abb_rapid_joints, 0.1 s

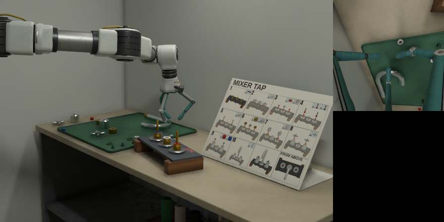R joints 85 58 -97 71 86 -71 -97, 658 -541 41, 11 -4 -99, -36 93 -8, 41, tips 0 -27 168, 24 14 169, -23 13 168. Torso joints 369. Base. Camera -1182 -1189 571, 91 34 -24, 35 -94 1
MoveAbsJ [85.2,57.5,-96.7,70.9,86.5,-71.5,-96.5], vmax, fine, tool0;
g_MoveTo 41.3;
Set_thumb [0.0,-26.9,168.3];
Set_index [23.7,13.6,168.6];
Set_middle [-23.3,13.5,168.5];
Set_torso [369.0];
Set_base [0.0,0.0,0.0];

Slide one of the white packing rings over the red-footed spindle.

MoveAbsJ [85.3,55.6,-96.4,67.5,89.7,-76.4,-106.8], vmax, fine, tool0;
g_MoveTo 29.7;
Set_thumb [0.0,-21.9,165.3];
Set_index [18.7,10.6,165.6];
Set_middle [-18.3,10.5,165.5];
Set_base [0.1,-0.1,0.0];
